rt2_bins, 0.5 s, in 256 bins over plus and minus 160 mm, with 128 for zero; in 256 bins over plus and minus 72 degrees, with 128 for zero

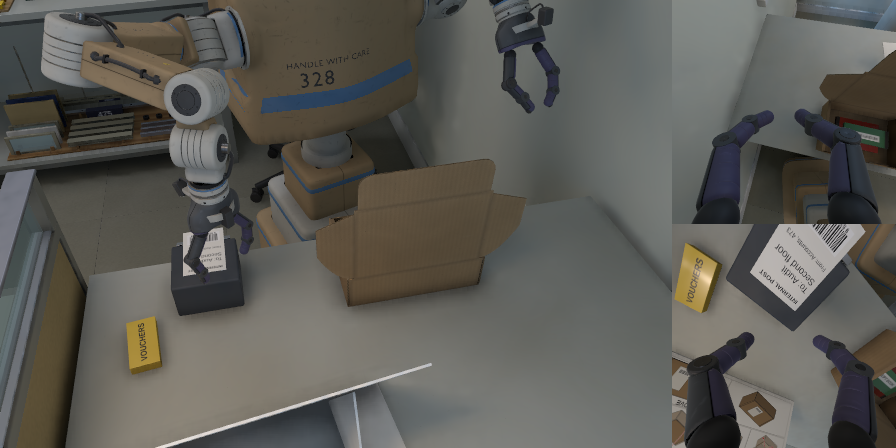R 380 -378 126, 0 0 -100, -37 93 0, 69, tips 0 -44 146, 0 43 147. L 448 198 303, 65 -1 -76, -2 -100 0, 24, tips 0 21 146, 0 -20 147. Base. Camera 1083 -511 832, -66 33 -67, 46 89 -2

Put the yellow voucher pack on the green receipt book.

0 133 40 113 129 128 92 113 128 128 128 128 128 128 128 127 128 128 128 128 207 128 128 128 128 128 128 128 128 128
